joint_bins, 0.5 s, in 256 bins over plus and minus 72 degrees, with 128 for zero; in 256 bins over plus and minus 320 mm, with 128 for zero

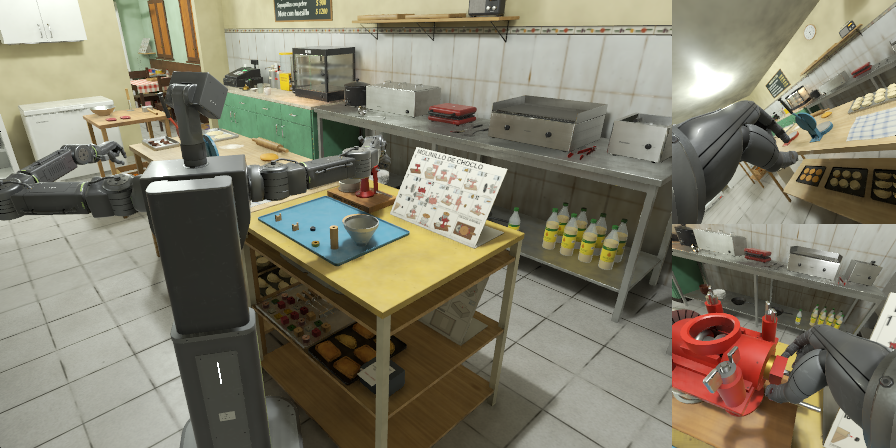R joints 87 69 -89 48 82 -40 58, 607 -660 174, 48 23 -85, 44 -90 1, 26, tips 12 12 104, 13 66 105, 5 37 62, -8 34 55, -18 32 50. L joints 105 89 -97 114 96 -21 6, 541 325 314, 55 -36 -76, -74 23 -64, 7, tips 12 -26 104, 13 -53 105, 5 -37 62, -8 -34 55, -18 -33 50. Torso joints 757. Base. Camera -1173 -175 765, 89 -15 -42, -18 -98 -3

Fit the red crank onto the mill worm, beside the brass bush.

134 138 129 142 120 120 133 65 128 130 128 128 126 128 128 128 128 128 128 128 128 128 128 128 128 128 128 128 128 128 21 128 128 128 128 128 128 128 128 128 128 128 128 128 128 128 128 128 128 128
